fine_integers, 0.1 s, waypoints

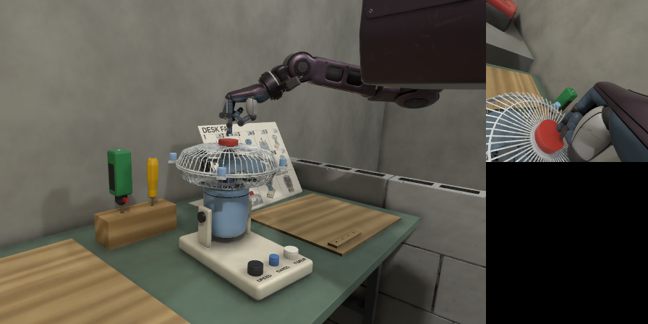R 490 -4 290, 11 27 -96, 55 78 29, 0, tips 18 37 67, 15 40 104, 5 37 63, -8 34 55, -19 33 50. Base. Camera -127 381 363, 81 -55 -20, -56 -83 4
49031,-420,28970,9188,29447,4643,0,1761,3744,6749,1451,3970,10446,544,3656,6256,-832,3369,5534,-1866,3275,5046,0,0,0

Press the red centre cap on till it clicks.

48972,-444,28655,9344,29384,5323,35,1818,3762,6801,1439,3957,10452,545,3640,6303,-829,3370,5524,-1883,3203,5010,7,-5,-4
